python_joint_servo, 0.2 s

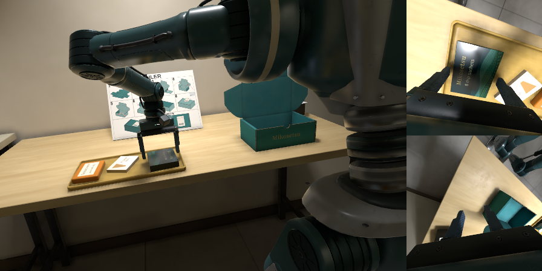R joints 93 63 -99 87 107 -78 -24, 490 -337 176, 0 27 -96, -71 68 19, 45. L joints 84 65 -109 91 87 -65 32, 448 391 42, 0 0 -100, -8 100 0, 106. Torso joints 405. Base. Camera -395 394 380, 93 -17 -33, -21 -97 -8
right.servo_j([1.631, 1.097, -1.727, 1.514, 1.864, -1.363, -0.416])
right.gripper.move(0.045)
left.servo_j([1.458, 1.130, -1.902, 1.592, 1.512, -1.138, 0.561])
left.gripper.move(0.106)
torso.move(0.405)
base.move(0.000, 0.000, 0.000)

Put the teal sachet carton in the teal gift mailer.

left.servo_j([1.447, 1.124, -1.903, 1.584, 1.510, -1.127, 0.551])
